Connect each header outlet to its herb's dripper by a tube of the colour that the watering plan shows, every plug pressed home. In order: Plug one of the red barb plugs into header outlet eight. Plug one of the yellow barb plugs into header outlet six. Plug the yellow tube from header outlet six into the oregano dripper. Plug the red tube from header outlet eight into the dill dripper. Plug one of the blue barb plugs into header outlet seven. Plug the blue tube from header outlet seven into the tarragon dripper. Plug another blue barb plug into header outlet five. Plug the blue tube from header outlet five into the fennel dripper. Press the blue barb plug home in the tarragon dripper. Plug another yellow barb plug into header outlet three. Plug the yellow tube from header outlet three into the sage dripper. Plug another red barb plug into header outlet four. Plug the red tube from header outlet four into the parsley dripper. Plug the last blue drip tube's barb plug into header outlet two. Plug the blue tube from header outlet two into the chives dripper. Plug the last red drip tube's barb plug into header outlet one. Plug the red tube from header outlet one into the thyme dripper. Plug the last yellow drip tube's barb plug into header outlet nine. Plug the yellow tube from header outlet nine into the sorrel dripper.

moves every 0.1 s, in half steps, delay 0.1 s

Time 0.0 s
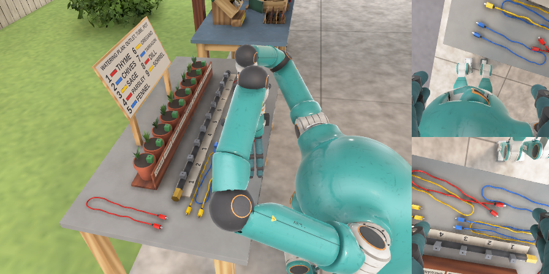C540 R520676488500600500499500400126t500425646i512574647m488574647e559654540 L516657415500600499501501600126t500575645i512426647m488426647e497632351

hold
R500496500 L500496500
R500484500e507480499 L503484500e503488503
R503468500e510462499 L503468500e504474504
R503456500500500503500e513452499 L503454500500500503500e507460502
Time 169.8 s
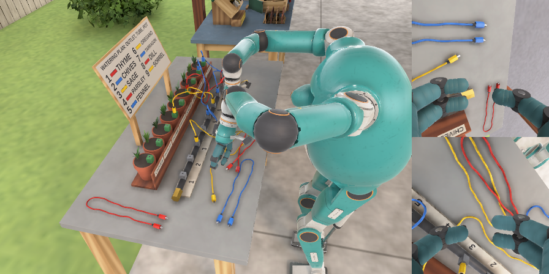C540 R508699512500600500568500427026t500477630i512521631m488521631e541650575 L491685428477593473467467412026t500522630i512479631m488479630e535613373

R456524396499410501500 L504464394539484466500
R456524396500408503500 L502474421530490474500
R462520411500422503500 L501484455519496485500
R473514437500444500500
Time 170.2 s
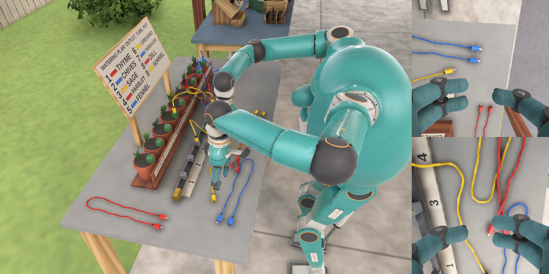C540 R499704489500600500599500485026t500477630i512521631m488521631e535650552 L493679409500600499474499404026t500522630i512479631m488479630e550616362

R484508463499466501500
hold
R499500499 L500500500
hold
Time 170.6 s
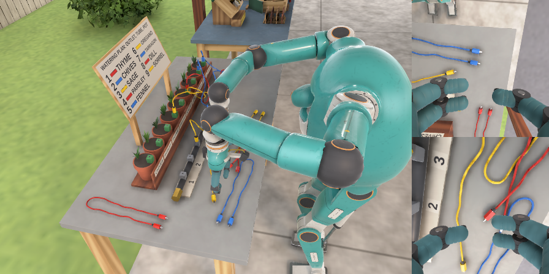C540 R496705482500600500600500506026t500477630i512521631m488521631e535650547 L493678408501600500473500404026t500522630i512479631m488479630e550616362

R500500500500500500500
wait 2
B500501500
B500505500
B500511500
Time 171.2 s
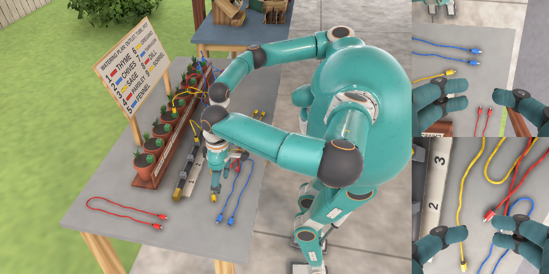C540 R496705482500600500600500506026t500477630i512521631m488521631e535650546 L493678408501600500474500404026t500522630i512479631m488479630e550616361

B500518500
B499523500
B499527500
B499530500
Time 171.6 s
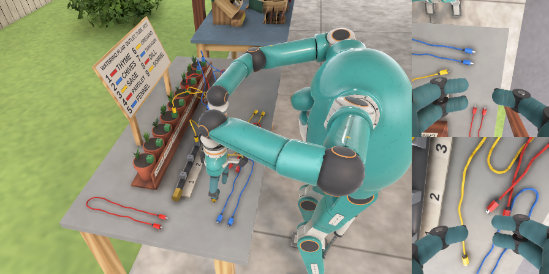C540 R494705474500600500600500506026t500477630i512521631m488521631e532650537 L491678400501600500473500404026t500522630i512479631m488479630e548616352

B499533500
B499535500
B500535500
B500535500
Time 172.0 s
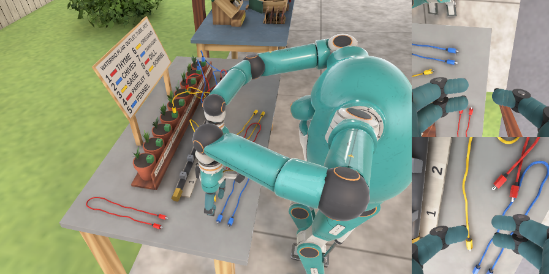C540 R491705460500600500600500506026t500477630i512521631m488521631e529650523 L487678386501600500473500404026t500522630i512479631m488479630e544616337

B499533500
B499531499
B499527499
B500523500
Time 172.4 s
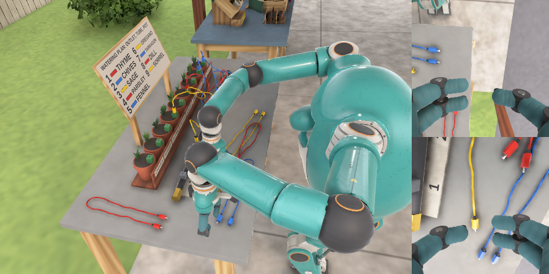C540 R487705446500600500600500506026t500477630i512521631m488521631e525650509 L483678372501600500473500404026t500522630i512479631m488479630e540616324

B500518501
B500513500
B500507500
hold
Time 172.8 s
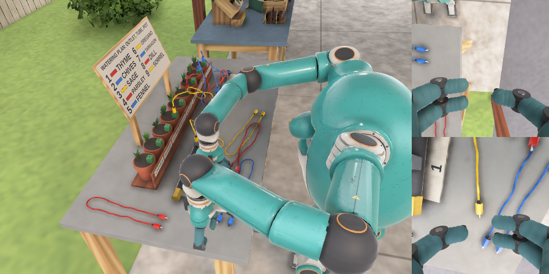C540 R485705439500600500600500506026t500477630i512521631m488521631e524650503 L481678365501600500473500404026t500522630i512479631m488479630e539616318

hold
hold
hold
hold
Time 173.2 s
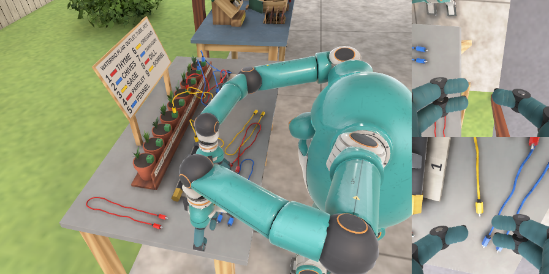C540 R485705439500600500600500506026t500477630i512521631m488521631e524650504 L482678365501600500473500404026t500522630i512479631m488479630e539616318

hold
hold
R500522500
R499544499
